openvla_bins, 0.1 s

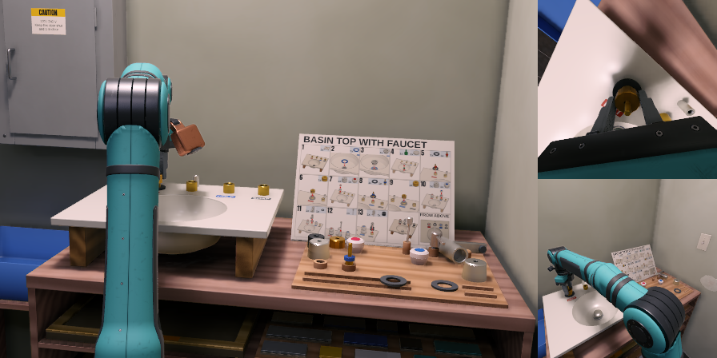R -303 -9 1671, -3 98 22, 70 -13 70, 39. Base. Camera 1328, 3 -98 -21

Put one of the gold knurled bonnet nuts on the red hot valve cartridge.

128 128 128 127 142 131 78 128 128 128
